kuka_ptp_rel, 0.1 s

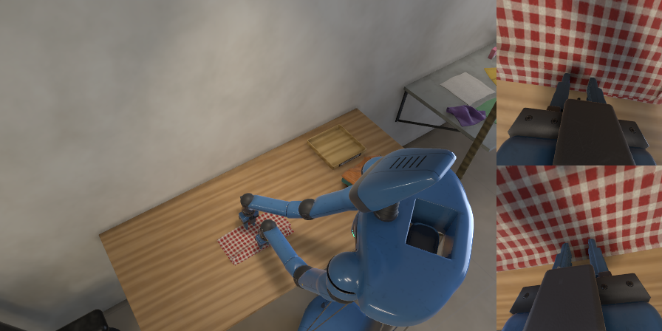R joints -1 36 44 0 -80 -144, 631 -203 817, 0 -1 -100, 56 83 -1, 33. L joints -38 27 59 -1 -75 4, 517 -126 817, 15 -11 -98, -56 -83 0, 33. Torso joints 737. Base. Camera 94 866 2741, 28 -58 -77, -91 -41 -3

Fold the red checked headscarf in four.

R: PTP_REL {A1 0.03, A2 0.37, A3 -0.83, A4 0.01, A5 0.41, A6 -0.03}
L: PTP_REL {A1 -0.03, A2 -0.18, A3 0.04, A4 -0.13, A5 0.67, A6 0.06}
